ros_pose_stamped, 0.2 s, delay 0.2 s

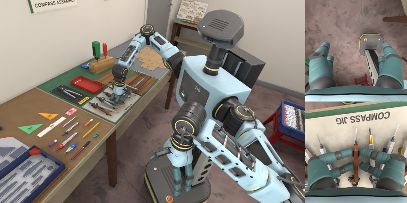R 362 -337 -1, 0 0 -100, 82 57 0, 13, tips 19 -14 109, 19 14 109, -19 14 109, -19 -14 109. L 369 290 224, 1 0 -100, 0 -100 0, 112, tips 19 66 131, 19 -66 131, -19 -66 131, -19 66 131. Base. Camera 597 520 731, -37 -69 -62, -91 39 11
right_pose: {position: {x: 0.3619, y: -0.3367, z: -0.0010}, orientation: {x: -0.465, y: -0.885, z: -0.001, w: 0.001}}
right_gripper: {position: 0.0127}
right_thumb: {thumb_x: 0.0186, thumb_y: -0.0144, thumb_z: 0.1088}
right_index: {index_x: 0.0186, index_y: 0.0145, index_z: 0.1093}
right_middle: {middle_x: -0.0186, middle_y: 0.0144, middle_z: 0.1094}
right_ring: {ring_x: -0.0186, ring_y: -0.0138, ring_z: 0.1086}
left_pose: {position: {x: 0.3690, y: 0.2896, z: 0.2241}, orientation: {x: 1.000, y: -0.001, z: 0.003, w: 0.000}}
left_gripper: {position: 0.1117}
left_thumb: {thumb_x: 0.0186, thumb_y: 0.0661, thumb_z: 0.1311}
left_index: {index_x: 0.0186, index_y: -0.0664, index_z: 0.1310}
left_middle: {middle_x: -0.0186, middle_y: -0.0661, middle_z: 0.1310}
left_ring: {ring_x: -0.0186, ring_y: 0.0661, ring_z: 0.1310}
base: {forward: 0.0000, left: 0.0000, turn_left: 0.000}

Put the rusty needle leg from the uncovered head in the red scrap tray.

right_pose: {position: {x: 0.3618, y: -0.3367, z: -0.0009}, orientation: {x: -0.465, y: -0.885, z: -0.001, w: 0.001}}
right_gripper: {position: 0.0019}
right_thumb: {thumb_x: 0.0186, thumb_y: -0.0094, thumb_z: 0.1098}
right_index: {index_x: 0.0186, index_y: 0.0095, index_z: 0.1093}
right_middle: {middle_x: -0.0186, middle_y: 0.0093, middle_z: 0.1094}
right_ring: {ring_x: -0.0186, ring_y: -0.0088, ring_z: 0.1096}
left_pose: {position: {x: 0.3689, y: 0.2896, z: 0.2242}, orientation: {x: 1.000, y: -0.001, z: 0.003, w: 0.000}}
left_index: {index_x: 0.0186, index_y: -0.0661, index_z: 0.1310}
base: {forward: 0.0000, left: -0.0001, turn_left: 0.000}
